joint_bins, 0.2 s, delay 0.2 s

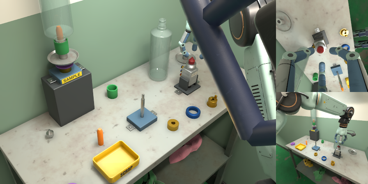R joints 46 29 66 8 78 -165, 406 -401 164, 0 0 -100, -47 88 1, 44, tips 0 -30 147, 26 15 147, -26 15 146. Torso joints 183. Base. Camera 31 428 705, 46 -62 -64, -79 -61 3

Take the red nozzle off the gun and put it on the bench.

127 129 132 129 122 127 80 128 128 128 128 128 128 128 128 128 128 128 128 128
